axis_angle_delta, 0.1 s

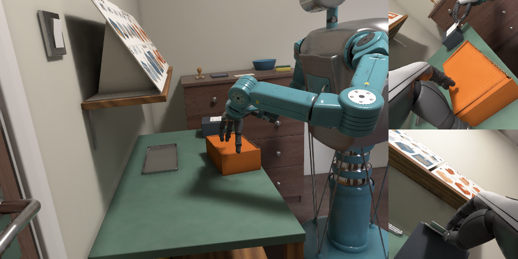R 456 -246 843, 90 14 -41, 42 -5 91, 0, tips 15 40 123, 21 51 124, 4 53 126. L 528 201 871, 8 -5 -99, -23 97 -7, 90, tips 15 7 124, 21 -96 127, 4 -100 126. Base. Camera 670 1129 1205, -3 -96 -28, -99 5 -9

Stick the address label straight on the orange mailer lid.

right position: -1.2 0.2 1.5; rotation: 0.69 0.56 0.45 0.2; thumb: 0.1 0.9 -0.3; index: 0.0 -0.5 -0.2; middle: 0.1 -0.6 -0.3
left position: -0.1 0.0 0.1; rotation: 0.11 -0.99 -0.04 0.1; gripper: 9.0; thumb: 0.0 0.0 0.0; index: 0.0 -0.4 -0.2; middle: 0.0 -0.1 0.0
base: 0.0 0.0 0.0
